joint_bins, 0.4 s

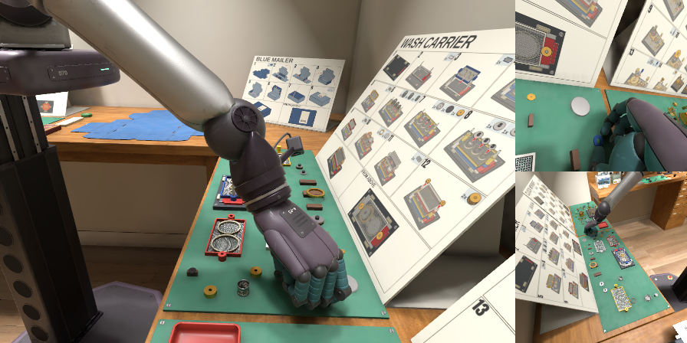R joints 44 83 41 66 75 -26 -109, 688 -246 883, 0 0 -100, 90 -43 0, 8, tips 17 30 107, 18 64 108, 7 43 75, -10 40 66, -22 40 59. Torso joints 856. Base. Camera 690 -547 1186, -21 89 -39, 97 24 3

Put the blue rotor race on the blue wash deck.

128 130 128 127 129 131 125 20 128 128 128 128 128 128 128 128 128 128 128 128 128 128 128 128 128 128 128
